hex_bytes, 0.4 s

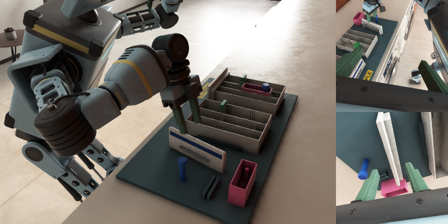R 44 468 668, 23 95 -21, 65 0 76, 52. L -20 251 1128, -14 54 -83, -93 21 29, 110. Base. Camera 593, -2 54 84, 100 3 0

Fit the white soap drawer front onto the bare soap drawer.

7F58048DD800800800999800800800800800800000800800800
